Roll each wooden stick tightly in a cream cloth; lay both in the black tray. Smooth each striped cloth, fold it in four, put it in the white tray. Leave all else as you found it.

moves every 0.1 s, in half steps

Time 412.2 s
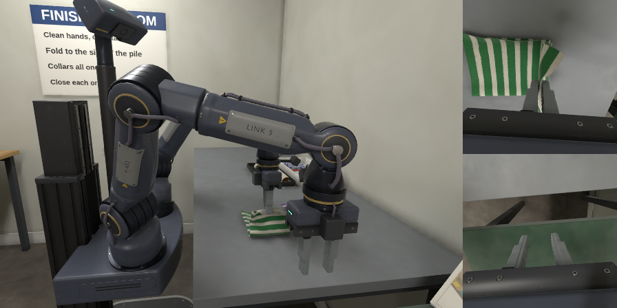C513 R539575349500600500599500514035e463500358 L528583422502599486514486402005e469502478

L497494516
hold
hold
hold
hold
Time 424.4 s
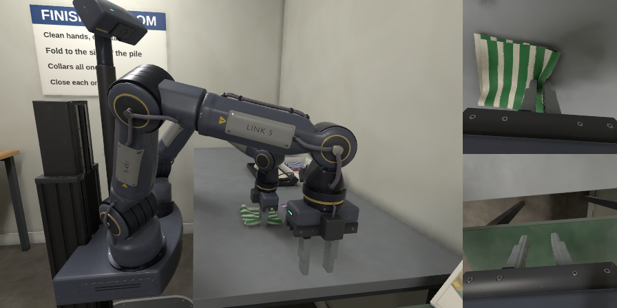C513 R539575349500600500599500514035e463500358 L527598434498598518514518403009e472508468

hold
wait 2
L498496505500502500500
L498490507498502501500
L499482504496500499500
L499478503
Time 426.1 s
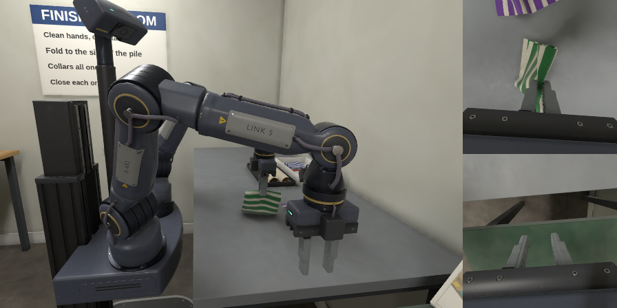C513 R539575349500600500599500514035e463500358 L527575444499600509511509401009e465498481

L504450530502522499500
L506452530503526501500
L506462530503526501500
L508472529504526499500
L509482527504526499500
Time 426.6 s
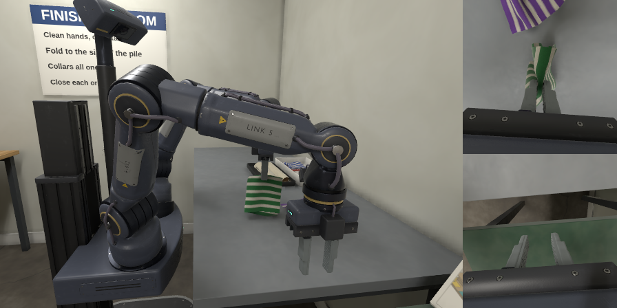C513 R539575349500600500599500514035e463500358 L529565451502599511487511402009e463496487

L511486526504526501500
L513486525506526498500
L514488523506526498500
L512490521504526499500
L511492520504524499500
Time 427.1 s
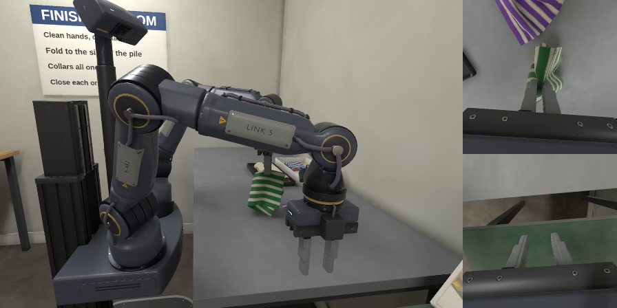C513 R539575349500600500599500514035e463500358 L533562457506599514463515408009e463496490

L508492516503518497500
L506494513503514497500
L503496508502508499500
hold
hold
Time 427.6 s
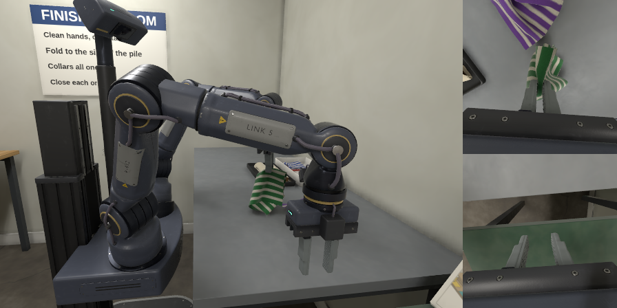C513 R539575349500600500599500514035e463500358 L535562459508598516455518412009e463496491

hold
hold
hold
hold
hold
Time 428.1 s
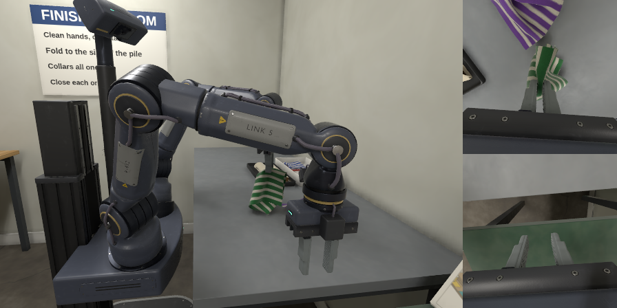C513 R539575349500600500599500514035e463500358 L535562459508598516456518412009e463496491

hold
L489480499498494501500
L478460499496488501500
L467446496494484502500
L462440494492480503500
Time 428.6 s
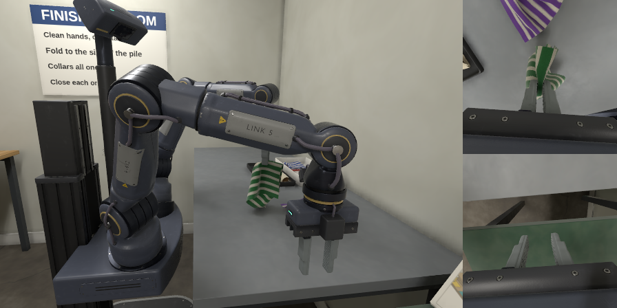C513 R539575349500600500599500514035e463500358 L531555459506599514462515409009e461494492

L460440495492478503500
L458448495494476502500
L453456493494476502500
L448464490492474503500
L439468489492472501500
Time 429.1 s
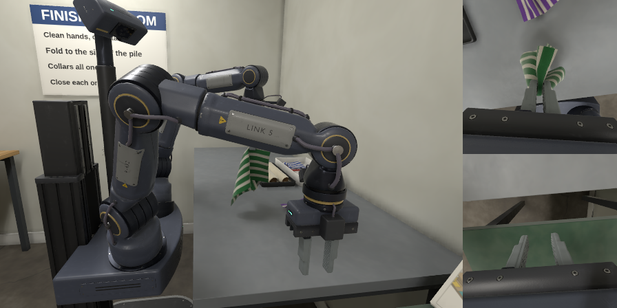C513 R539575349500600500599500514035e463500358 L518540456501600507487507401009e453491494

L435472488492470501500
L432474487492470501500
L439478487492472501500
L447482488494476500500
L461486492496484501500
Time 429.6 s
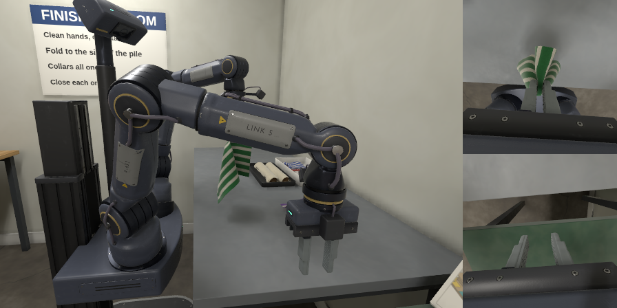C513 R539575349500600500599500514035e463500358 L502535452501600501512501401009e442487500

L478492497496492501500
hold
hold
hold
hold
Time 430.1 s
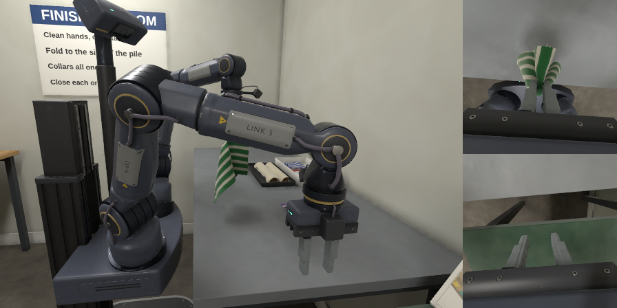C513 R539575349500600500599500514035e463500358 L500534452500600500514500401009e440487501

hold
hold
hold
hold
hold
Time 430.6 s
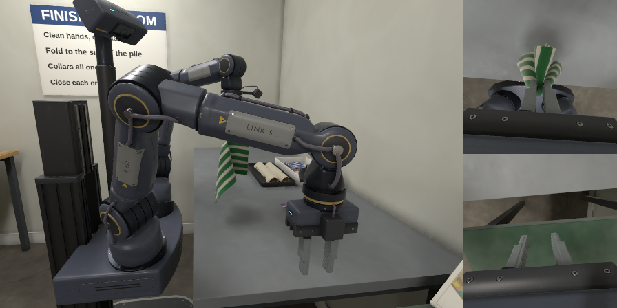C513 R539575349500600500599500514035e463500358 L500534452500600500514500401009e440487501

hold
hold
hold
hold
hold
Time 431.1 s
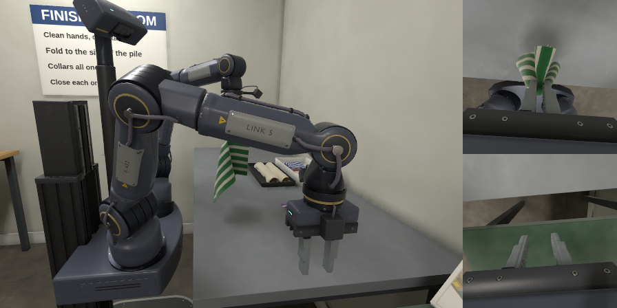C513 R539575349500600500599500514035e463500358 L500534452500600500514500401009e440487501

hold
hold
hold
hold
hold
